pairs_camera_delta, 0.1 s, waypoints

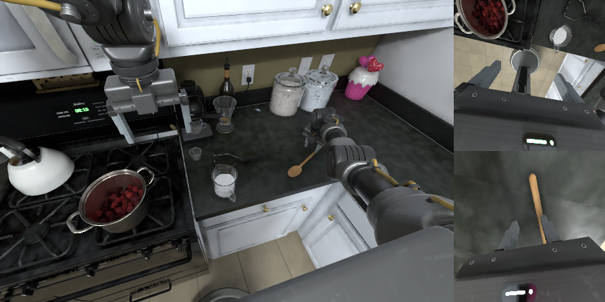R 423 -19 937, 13 58 80, 66 55 -51, 45. L -144 -42 403, 0 67 74, 96 -21 19, 110. Camera 1619, 0 -67 -74

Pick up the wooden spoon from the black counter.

R: position x=-1 y=-1 z=-6 rotation rx=+0.5 ry=-0.3 rz=+0.2 | L: position x=+2 y=-1 z=+2 rotation rx=-0.1 ry=+0.0 rz=+0.0
